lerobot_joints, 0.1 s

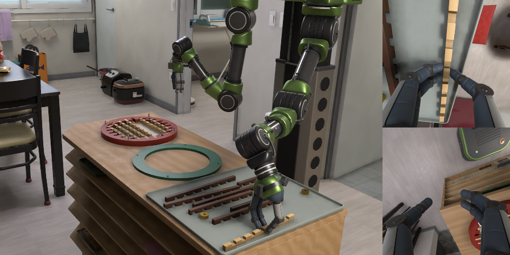R joints 56 -2 141 -31 -108 -149, 219 -520 969, 0 0 -100, 27 96 0, 54, tips 0 -36 145, 12 35 147, -12 35 147. L joints 26 48 46 -37 -78 -110, 659 574 865, 0 0 -100, -6 100 0, 12, tips 0 15 145, 12 -14 146, -12 -13 147. Torso joints 591. Base. Camera 1505 1356 1527, -56 -76 -32, -81 59 3
{"right_j1.pos": 56.1, "right_j2.pos": -1.6, "right_j3.pos": 141.0, "right_j4.pos": -30.8, "right_j5.pos": -108.2, "right_j6.pos": -148.5, "right_grip.pos": 43, "right_thumb_x.pos": 0.0, "right_thumb_y.pos": -35.7, "right_thumb_z.pos": 145.4, "right_index_x.pos": 11.5, "right_index_y.pos": 35.3, "right_index_z.pos": 146.9, "right_middle_x.pos": -11.5, "right_middle_y.pos": 35.3, "right_middle_z.pos": 146.9, "left_j1.pos": 25.9, "left_j2.pos": 47.5, "left_j3.pos": 45.9, "left_j4.pos": -37.2, "left_j5.pos": -78.2, "left_j6.pos": -109.9, "left_grip.pos": 9, "left_thumb_x.pos": 0.0, "left_thumb_y.pos": 15.2, "left_thumb_z.pos": 145.1, "left_index_x.pos": 11.5, "left_index_y.pos": -14.2, "left_index_z.pos": 146.3, "left_middle_x.pos": -11.5, "left_middle_y.pos": -13.2, "left_middle_z.pos": 146.8, "t1.pos": 590.6, "forward.pos": 0.0, "left.pos": 0.0, "turn_left.pos": 0.0}

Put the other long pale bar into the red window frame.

{"right_j1.pos": 56.1, "right_j2.pos": -1.6, "right_j3.pos": 141.0, "right_j4.pos": -30.8, "right_j5.pos": -108.2, "right_j6.pos": -148.5, "right_grip.pos": 42, "right_thumb_x.pos": 0.0, "right_thumb_y.pos": -35.6, "right_thumb_z.pos": 145.1, "right_index_x.pos": 11.5, "right_index_y.pos": 35.1, "right_index_z.pos": 146.1, "right_middle_x.pos": -11.5, "right_middle_y.pos": 35.1, "right_middle_z.pos": 146.1, "left_j1.pos": 26.0, "left_j2.pos": 47.6, "left_j3.pos": 45.7, "left_j4.pos": -37.2, "left_j5.pos": -78.1, "left_j6.pos": -109.8, "left_grip.pos": 7, "left_thumb_x.pos": 0.0, "left_thumb_y.pos": 15.9, "left_thumb_z.pos": 145.1, "left_index_x.pos": 11.5, "left_index_y.pos": -8.9, "left_index_z.pos": 146.4, "left_middle_x.pos": -11.5, "left_middle_y.pos": -12.1, "left_middle_z.pos": 146.0, "t1.pos": 590.6, "forward.pos": 0.0, "left.pos": 0.0, "turn_left.pos": 0.0}
